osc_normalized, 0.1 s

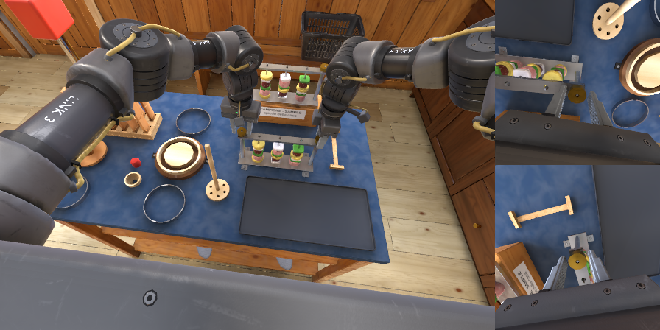R 615 -167 161, 0 0 -100, -100 1 0, 40. L 619 89 161, 0 0 -100, 13 99 0, 40. Base. Head 7 58. Camera 119 9 757, 53 6 -85, 12 -99 0

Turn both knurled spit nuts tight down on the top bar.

[0.001, -0.001, -0.003, 0.000, 0.001, 0.327, 0.27, 0.000, 0.000, 0.000, -0.004, -0.002, 0.328, 0.27, 0.000, 0.000, 0.000, 0.000, 0.000]
